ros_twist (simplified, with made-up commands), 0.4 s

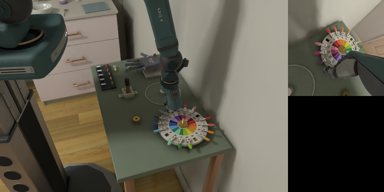R 501 50 867, -25 55 -80, 33 -73 -60, 0, tips 46 39 121, 20 47 122, 5 34 82. Base. Camera 393 -664 1517, 2 77 -64, 100 -4 -2

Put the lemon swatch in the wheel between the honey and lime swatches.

twist: {linear: {x: -0.109, y: 0.204, z: 0.030}, angular: {x: 0.00, y: -0.01, z: 1.45}}
gripper: {position: 0.000}
thumb: {thumb_x: 0.000, thumb_y: 0.000, thumb_z: 0.000}
index: {index_x: 0.000, index_y: 0.000, index_z: 0.000}
middle: {middle_x: 0.000, middle_y: 0.000, middle_z: 0.000}
cmd_vel: {linear: {x: 0.000, y: 0.000}, angular: {z: 0.000}}
